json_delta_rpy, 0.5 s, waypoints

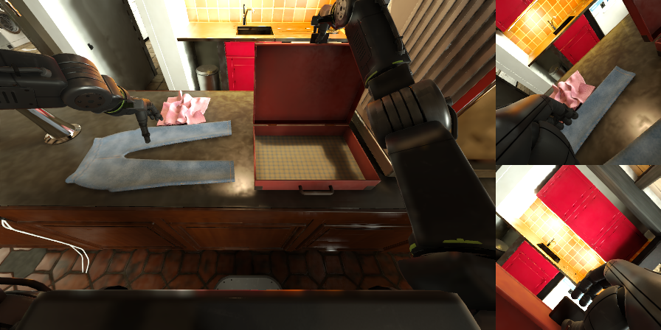R 819 -234 380, 51 0 -86, 86 -1 51, 26, tips 12 23 104, 18 61 105, 3 61 105, -10 59 102, -23 63 92. L 514 279 234, 0 0 -100, -100 0 0, 81, tips 13 10 103, 18 -89 104, 3 -90 105, -11 -90 102, -24 -88 86. Base. Head 0 52. Camera 130 1 551, 61 0 -79, 0 -100 0

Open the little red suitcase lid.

{"right": {"position": {"x": 0.6, "y": 0.3, "z": 2.3}, "rotation": {"roll": 0.0, "pitch": 0.1, "yaw": 0.0}, "grip": 0.97, "thumb": {"thumb_x": 2.8, "thumb_y": -40.7, "thumb_z": -4.7}, "index": {"index_x": 0.0, "index_y": 12.9, "index_z": -0.1}, "middle": {"middle_x": 0.0, "middle_y": 12.2, "middle_z": -0.1}, "ring": {"ring_x": -0.9, "ring_y": 16.2, "ring_z": 0.1}, "little": {"little_x": 0.2, "little_y": 12.3, "little_z": -0.1}}, "left": {"position": {"x": -0.2, "y": -0.1, "z": 0.0}, "rotation": {"roll": 0.0, "pitch": 0.1, "yaw": 0.0}}, "base": {"forward": -0.1, "left": 0.0, "turn_left": 0.0}}
